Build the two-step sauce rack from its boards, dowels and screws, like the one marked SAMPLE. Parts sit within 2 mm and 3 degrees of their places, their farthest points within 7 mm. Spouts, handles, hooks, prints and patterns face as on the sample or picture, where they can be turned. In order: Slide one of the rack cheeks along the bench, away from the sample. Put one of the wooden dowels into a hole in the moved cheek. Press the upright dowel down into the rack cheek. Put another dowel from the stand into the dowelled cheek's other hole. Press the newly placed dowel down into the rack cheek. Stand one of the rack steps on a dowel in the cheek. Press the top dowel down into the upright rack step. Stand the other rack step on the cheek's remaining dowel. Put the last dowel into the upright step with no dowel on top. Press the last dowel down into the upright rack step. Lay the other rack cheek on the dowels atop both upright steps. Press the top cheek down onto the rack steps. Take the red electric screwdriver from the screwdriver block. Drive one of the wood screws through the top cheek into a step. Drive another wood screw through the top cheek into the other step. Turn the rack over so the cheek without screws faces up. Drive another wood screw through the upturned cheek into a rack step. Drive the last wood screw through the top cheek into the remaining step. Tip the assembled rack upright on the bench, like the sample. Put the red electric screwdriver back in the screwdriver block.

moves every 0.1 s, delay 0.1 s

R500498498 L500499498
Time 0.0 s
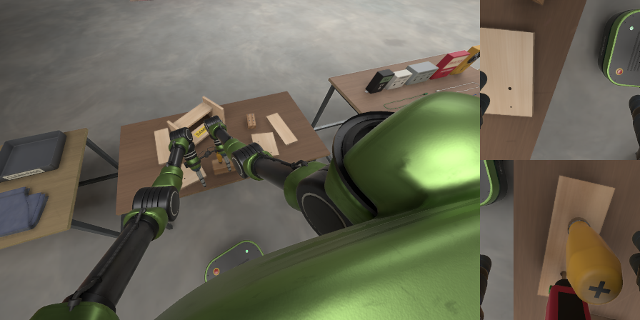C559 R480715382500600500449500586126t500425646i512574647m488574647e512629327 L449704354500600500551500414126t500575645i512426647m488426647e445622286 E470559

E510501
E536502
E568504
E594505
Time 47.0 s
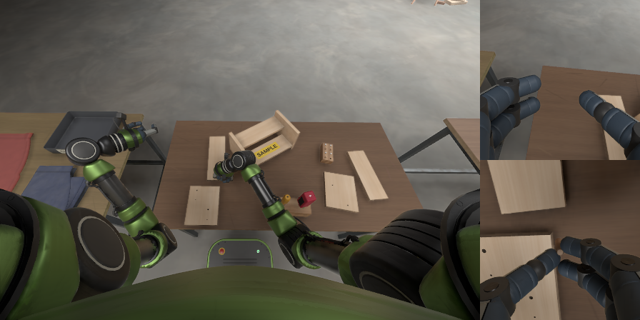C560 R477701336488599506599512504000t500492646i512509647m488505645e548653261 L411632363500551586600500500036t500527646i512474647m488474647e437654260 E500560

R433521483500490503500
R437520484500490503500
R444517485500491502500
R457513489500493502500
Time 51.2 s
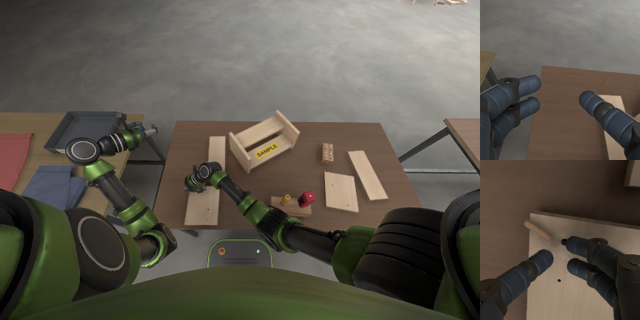C560 R446715328483599503597516520012t500485645i512514647m488514647e533648270 L411632363500551586600500500036t500527646i512474647m488474647e437654260 E500560

R501493499
R501488499
R501484499
R501483499
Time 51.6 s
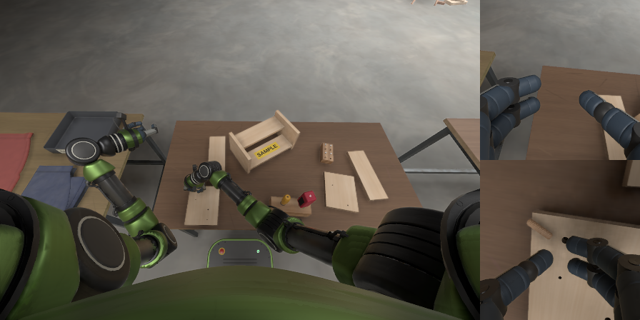C560 R446712328483599503597516520012t500485645i512514647m488514647e534648270 L411632363500551586600500500036t500527646i512474647m488474647e437654260 E500560

R501487499
hold
hold
hold
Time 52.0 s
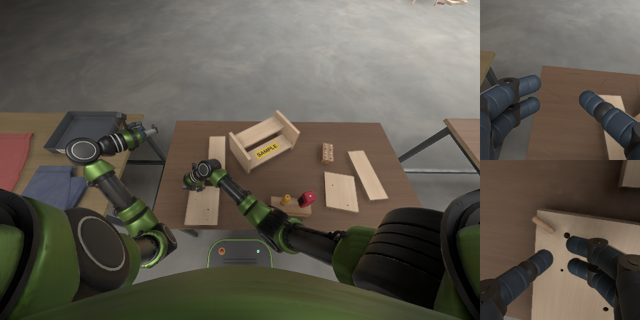C560 R446710328483599503597516520012t500485645i512514647m488514647e534649270 L411632363500551586600500500036t500527646i512474647m488474647e437654260 E500560

hold
R505498500500502500500
R512496501500504499500
R525494504499509498500
R537491506499514497500
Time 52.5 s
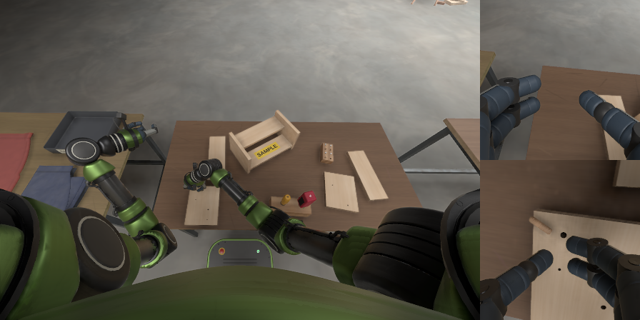C560 R449709329484599503597515516012t500485645i512514647m488514647e536649268 L411632363500551586600500500036t500527646i512474647m488474647e437654260 E500560

R550488508498518497500
R560486509498521496500
R566485510498521496500
R569485510499521496500
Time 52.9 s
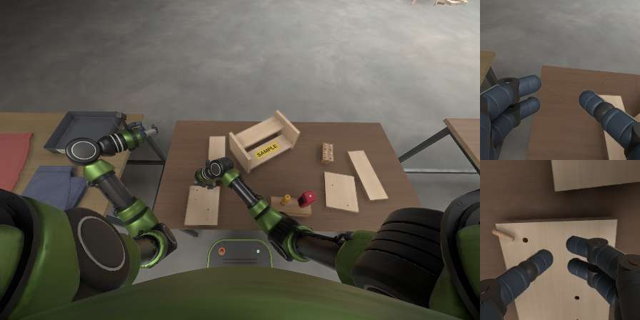C560 R468704332489599504599511493012t500485645i512514647m488514647e545653262 L411632363500551586600500500036t500527646i512474647m488474647e437654260 E500560

R571485510499520496500
R572486510499519496500
R572487510499518496500
R572488510499517496500
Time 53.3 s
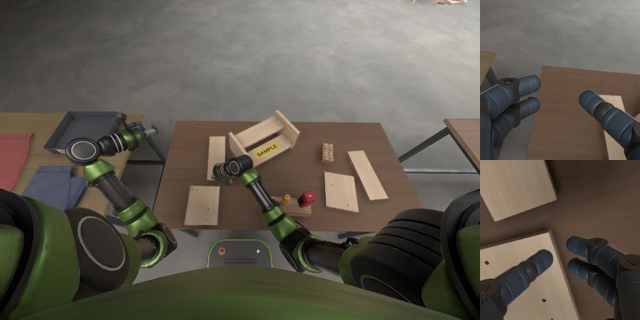C560 R491700336493600504596508473012t500485645i512514647m488514647e553655255 L411632363500551586600500500036t500527646i512474647m488474647e437654260 E500560

R572488510499516497500
R572489509499515497500
R572489510499514497500
R572490510500513497500
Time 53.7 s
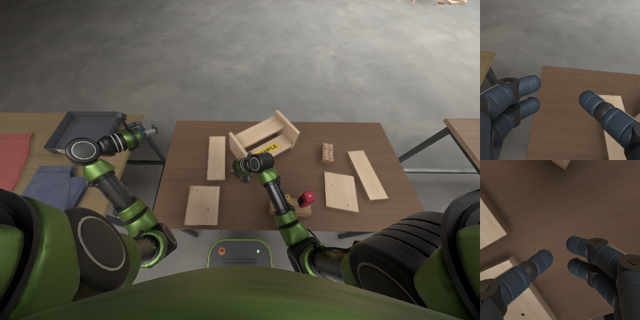C560 R513697339496600504590505457012t500485645i512514647m488514647e557655249 L411632363500551586600500500036t500527646i512474647m488474647e437654260 E500560

R572491511500513497500
R572492510499513497500
R572492511499513498500
R572493512499513498500
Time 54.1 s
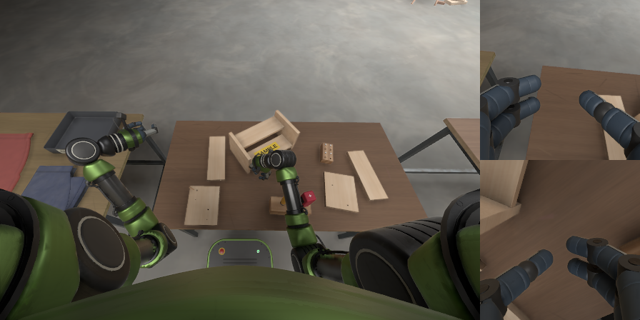C560 R535694343499600503583503445012t500485645i512514647m488514647e559655247 L411632363500551586600500500036t500527646i512474647m488474647e437654260 E500560

R572494513500513498500
R572495513500513497500
R572496514499513498500
R572497515499513498500
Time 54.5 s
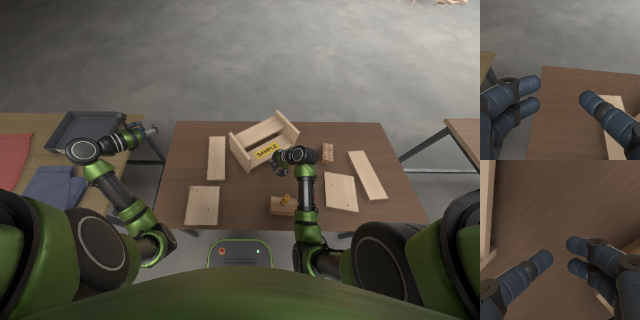C560 R555693347501600503576501435012t500485645i512514647m488514647e559655249 L411632363500551586600500500036t500527646i512474647m488474647e437654260 E500560

R572498516499514498500
R571500517499514498500
R571501518499515498500
R570503520499515498500
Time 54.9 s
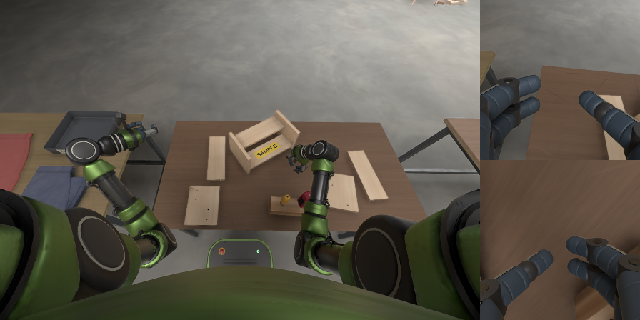C560 R580693353502600501564499423012t500485645i512514647m488514647e562655257 L411632363500551586600500500036t500527646i512474647m488474647e437654260 E500560

R569506522499516498500
R568508524499517498500
R566512527499518498500
R564514530499520498500
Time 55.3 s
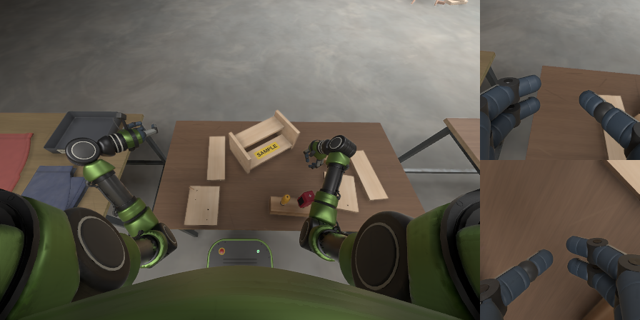C560 R598696360504600499551497414012t500485645i512514647m488514647e569652267 L411632363500551586600500500036t500527646i512474647m488474647e437654260 E500560

R561519533499521499500
R558521535499521499500
R551523535499520499500
R544522533499519498500
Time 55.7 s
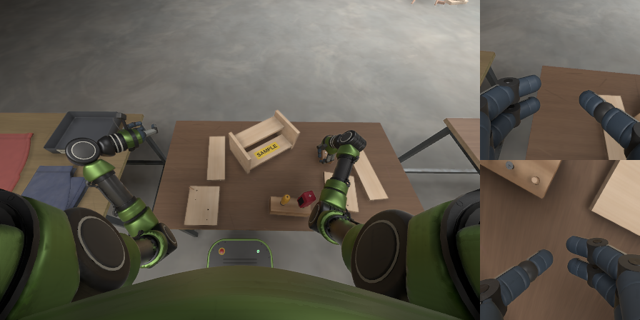C560 R619703372504600496528495404012t500485645i512514647m488514647e578646280 L411632363500551586600500500036t500527646i512474647m488474647e436654260 E500560

R532518526499515499500
R522513518500511499500
R511507510
R505503504
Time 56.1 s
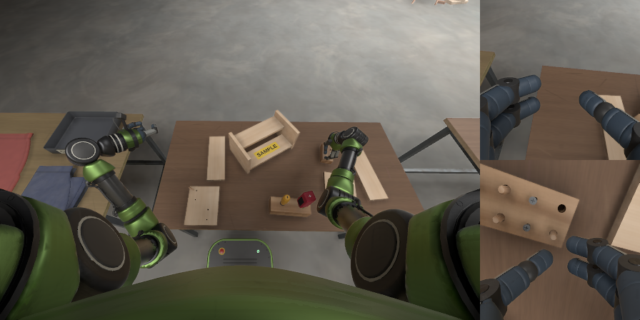C560 R625707377504600495517494402012t500485645i512514647m488514647e583641288 L411632363500551586600500500036t500527646i512474647m488474647e436654259 E500560

hold
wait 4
R499500499
R498499499
hold
